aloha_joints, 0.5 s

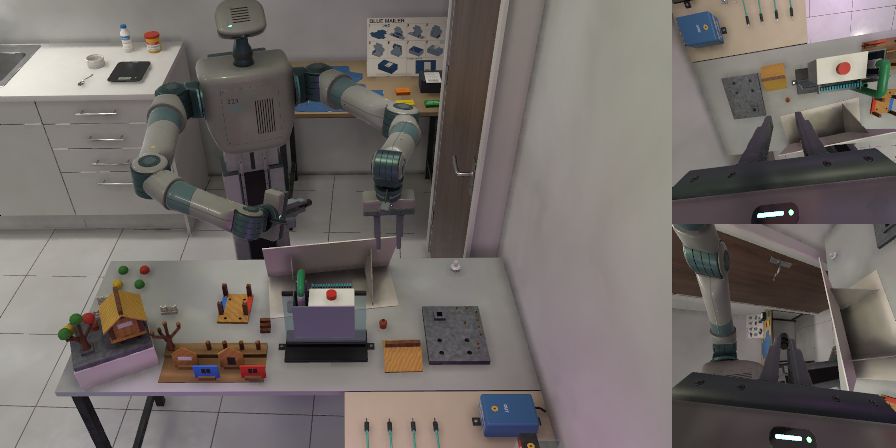R joints 92 16 -93 62 -21 90 -3, 586 58 436, -66 63 -41, 31 -27 -91, 13. L joints 95 24 -80 55 -95 105 15, 770 257 399, -3 4 -100, -27 -96 -3, 42. Torso joints 809. Base. Camera 1949 -186 1491, -75 19 -63, 26 96 -2
[1.662, 0.424, -1.389, 0.967, -1.655, 1.840, 0.269, 0.33, 1.601, 0.274, -1.631, 1.075, -0.374, 1.563, -0.052, 0.10, 0.809, 0.000, 0.000, 0.000]

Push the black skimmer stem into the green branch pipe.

[1.662, 0.424, -1.389, 0.967, -1.655, 1.840, 0.269, 0.33, 1.501, 0.586, -1.580, 1.477, -0.170, 1.274, 0.165, 0.00, 0.809, 0.000, 0.000, 0.000]
